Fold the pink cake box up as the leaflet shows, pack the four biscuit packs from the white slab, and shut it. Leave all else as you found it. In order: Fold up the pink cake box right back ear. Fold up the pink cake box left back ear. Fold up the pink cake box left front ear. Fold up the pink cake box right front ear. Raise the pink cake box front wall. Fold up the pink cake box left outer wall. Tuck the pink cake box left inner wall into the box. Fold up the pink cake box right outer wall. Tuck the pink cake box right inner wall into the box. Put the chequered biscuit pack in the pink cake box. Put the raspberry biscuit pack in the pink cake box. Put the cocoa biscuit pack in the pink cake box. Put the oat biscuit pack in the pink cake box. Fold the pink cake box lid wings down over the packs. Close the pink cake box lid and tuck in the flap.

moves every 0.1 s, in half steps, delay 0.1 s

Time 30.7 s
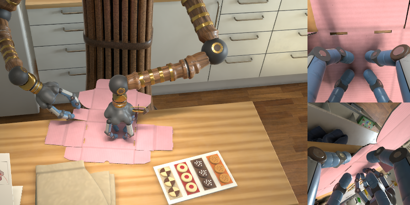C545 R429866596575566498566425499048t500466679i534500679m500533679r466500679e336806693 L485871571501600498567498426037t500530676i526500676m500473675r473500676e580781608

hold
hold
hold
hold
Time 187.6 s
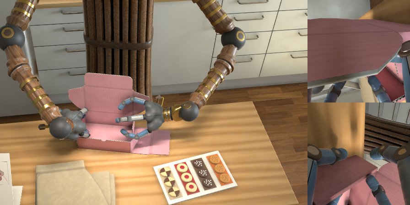C545 R437858571505570571562442553063t500457679i542500679m498539676r458500679e376768598 L488845567405531507527569567073t500542676i551500678m500449678r454495678e606794649

R494524506490498501500m503498501
R496528507490498501500m503497501
R495528509492498502500m502495501
R495528509493498505500r499497500
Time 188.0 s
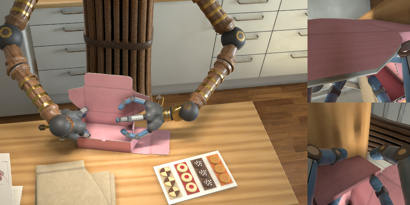C545 R437859570507573568559442556070t500457679i542500679m501547678r461501678e374768599 L489845567405531507527569567073t500542676i551500678m500449678r453495678e605794649

R495528509m500490501r497496501
Rm499488500
Rm498486500r495495501
Rm498484499
Rm498482498r495495501
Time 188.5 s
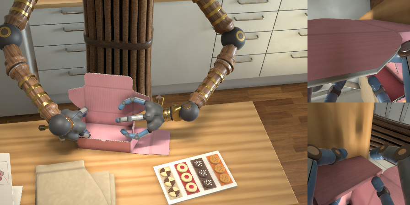C545 R437860570507574567559442557074t500457679i542500679m502551680r460501678e374768600 L489845567405531507527569567073t500542676i551500678m500449678r453495678e605794648

Rm497480497r495496501
R497514510497500510500m497478496r495496501
R500500512498502512500m497477496r495496501
R507488511494508515500m497477495
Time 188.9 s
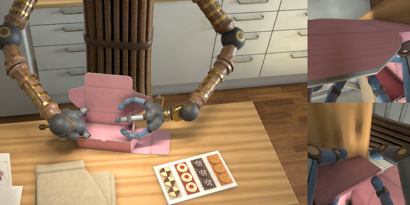C545 R438859571506573568561444556070t500457679i542500679m501547681r456497679e373768600 L488845567405531507527569567073t500541676i551500678m500449678r454495678e606794649

R513482510485512519500t500501500i499500500m497479494r499501500e479474497
R515484506479514516500t500502500m499492497r503503500e474470497
R514492503480512511500m500499499r504503500
R514500503482508508500m501507502
